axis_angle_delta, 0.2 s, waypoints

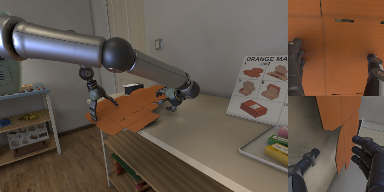R 720 -199 63, 17 90 -41, -14 43 89, 66, tips 0 -43 145, 23 40 147, 0 40 147, -23 40 147. L 476 33 17, 31 -1 -95, 95 0 31, 126, tips 0 75 145, 23 -75 146, 0 -74 146, -23 -74 147. Base. Camera 127 -892 326, 54 81 -24, 82 -57 -7

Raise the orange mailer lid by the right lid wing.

right position: 0.1 0.2 0.0; rotation: -0.59 0.06 -0.80 0.2; gripper: 7.1; thumb: 0.0 -0.2 0.0; index: 0.0 0.4 0.0; middle: 0.0 0.4 0.0; ring: 0.0 0.4 0.0
left position: 0.0 0.0 -0.1; rotation: 0.35 -0.66 -0.66 0.1; gripper: 12.6; thumb: 0.0 0.0 0.0; index: 0.0 0.1 0.0; middle: 0.0 0.0 0.0; ring: 0.0 0.0 0.0
base: 0.0 0.0 0.0
